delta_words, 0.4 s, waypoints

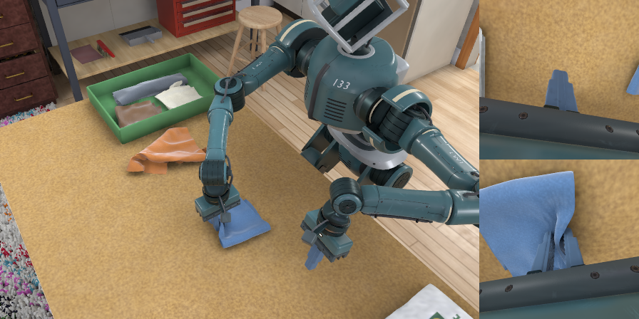R -47 984 779, 5 100 3, -86 6 -51, 15. L 170 880 583, -24 96 -13, -51 -1 86, 0. Base. Camera 999, 0 69 73, 100 -1 0

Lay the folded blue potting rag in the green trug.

R right 2 down 2 away 1 close 5 L right 0 open 4 B500500500
